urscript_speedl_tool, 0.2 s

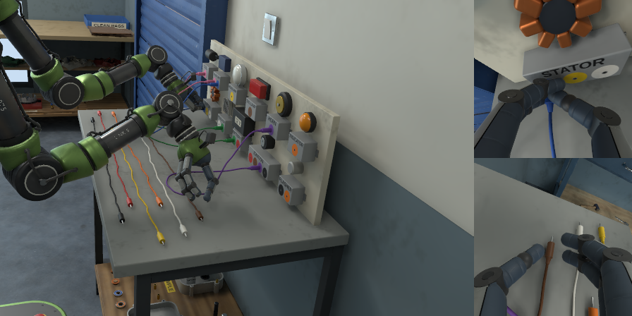R -36 529 1004, 23 57 -79, -76 -40 -51, 20, tips 0 -19 145, 12 18 147, -12 18 147. L -86 530 1680, 67 62 42, 21 39 -90, 0, tips 0 3 141, 12 5 143, -12 -13 147. Base. Camera 580, 4 39 92, 100 -9 0

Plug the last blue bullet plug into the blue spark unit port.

speedl(in_tool([0.000, 0.000, 0.000, 0.00, 0.00, 0.00]), a=5) # right
rq_move(215) # right
set_thumb([0.000, 0.000, 0.000]) # right
set_index([0.000, 0.000, 0.000]) # right
set_middle([0.000, 0.000, 0.000]) # right
speedl(in_tool([0.000, 0.000, 0.000, 0.00, 0.00, 0.00]), a=5) # left
rq_move(255) # left
set_thumb([0.000, 0.000, 0.000]) # left
set_index([0.000, 0.000, 0.000]) # left
set_middle([0.000, 0.000, 0.000]) # left
set_base([0.000, 0.000, 0.00])
